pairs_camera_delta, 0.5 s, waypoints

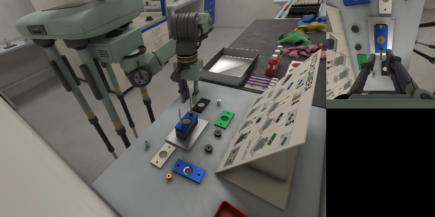R 100 -40 609, 16 76 63, -78 -30 55, 28. Base. Camera 532, -16 -75 -64

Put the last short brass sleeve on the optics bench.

position x=+13 y=+48 z=+46 rotation rx=+0.4 ry=+0.0 rz=-0.1 | base forward=+0 left=+0 turn_left=+0.0
